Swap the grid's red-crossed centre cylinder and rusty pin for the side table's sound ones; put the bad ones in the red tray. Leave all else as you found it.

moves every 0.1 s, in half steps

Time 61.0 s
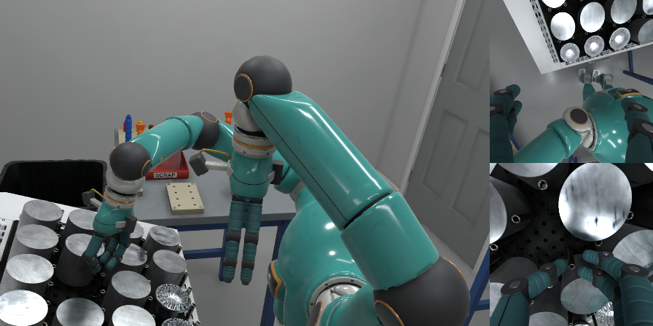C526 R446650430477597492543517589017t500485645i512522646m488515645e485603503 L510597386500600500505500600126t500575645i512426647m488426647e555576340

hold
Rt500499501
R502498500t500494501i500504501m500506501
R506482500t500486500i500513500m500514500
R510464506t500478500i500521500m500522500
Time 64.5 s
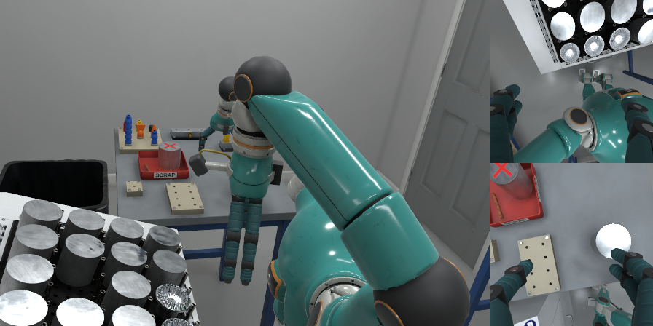C526 R500647579494595532599502511101t500440646i512559646m488559647e569617586 L510597386500600500505500600126t500575645i512426647m488426647e555576340

R594510545502520496500e598496479
R588518544502518496500e600484469
R564536532502510498500e580484468
R536554518502504498500
R514550506
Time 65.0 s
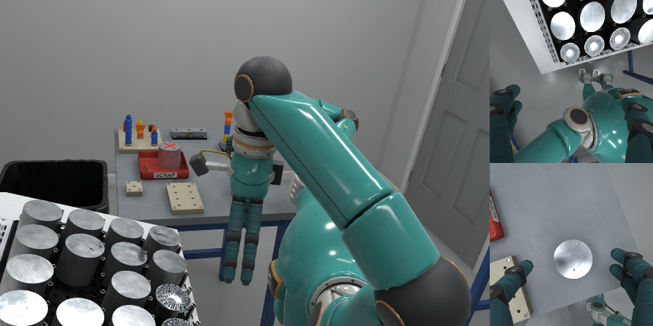C526 R520655589501594534600500499101t500440646i512559646m488559647e592615579 L510597386500600500505500600126t500575645i512426647m488426647e555576340

R502536502500500500500
R500520500
hold
hold
hold
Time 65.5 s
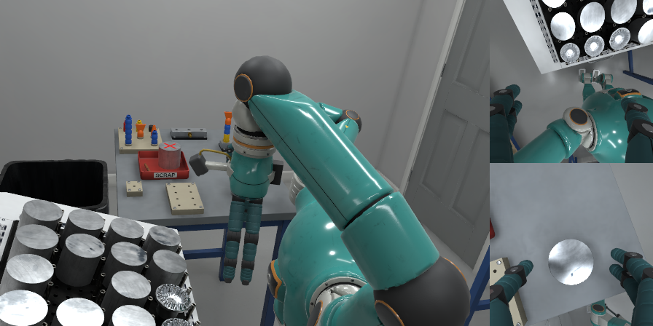C526 R520660589501594534600500499101t500440646i512559646m488559647e593615578 L510597386500600500505500600126t500575645i512426647m488426647e555576340

R498512500
R498528498
R498538498502500500500
R498542498e500504502
R498540500e500506502
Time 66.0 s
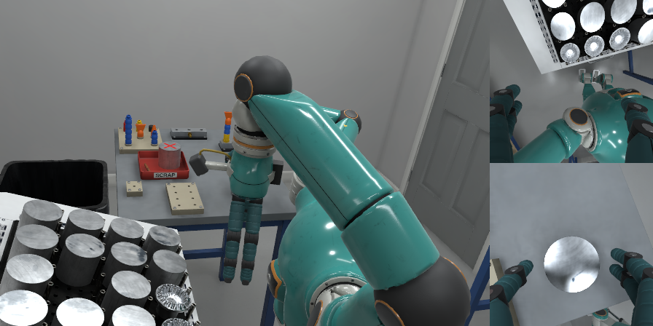C526 R520669589501594535600500498101t500440646i512559646m488559647e593615578 L510597386500600500505500600126t500575645i512426647m488426647e555576340

R498538500e500500500
R500532500
R500522500
R502512498
hold
